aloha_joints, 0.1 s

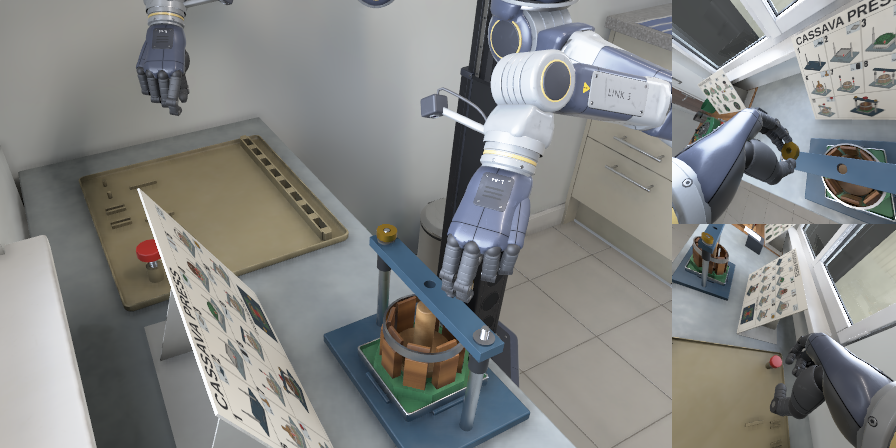R joints 37 94 -78 75 103 -67 -21, 574 -100 274, 0 0 -100, 52 85 0, 20, tips 16 23 106, 17 71 108, 6 43 74, -10 41 66, -21 39 60. L joints 90 84 -73 100 64 -79 38, 449 487 256, 0 0 -100, -87 -50 0, 19, tips 15 -28 124, 24 -64 125, 7 -60 125, -10 -43 56, -22 -42 51. Torso joints 605. Base. Camera 860 856 725, -43 -68 -59, -84 54 -1
[1.567, 1.474, -1.268, 1.750, 1.126, -1.373, 0.661, 0.20, 0.015, -0.028, 0.124, 0.024, -0.064, 0.125, 0.007, -0.060, 0.125, -0.010, -0.043, 0.056, -0.022, -0.042, 0.051, 0.642, 1.632, -1.369, 1.313, 1.797, -1.173, -0.364, 0.20, 0.016, 0.023, 0.106, 0.017, 0.071, 0.108, 0.006, 0.043, 0.074, -0.010, 0.041, 0.066, -0.021, 0.039, 0.060, 0.605, 0.000, 0.000, 0.000]

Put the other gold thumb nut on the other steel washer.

[1.596, 1.459, -1.269, 1.670, 1.122, -1.342, 0.596, 0.04, 0.017, -0.049, 0.117, 0.022, -0.054, 0.122, 0.006, -0.050, 0.121, -0.010, -0.043, 0.056, -0.022, -0.042, 0.051, 0.643, 1.630, -1.370, 1.314, 1.795, -1.170, -0.365, 0.21, 0.016, 0.023, 0.107, 0.017, 0.071, 0.108, 0.006, 0.043, 0.074, -0.010, 0.041, 0.065, -0.022, 0.039, 0.059, 0.606, 0.000, 0.000, 0.000]
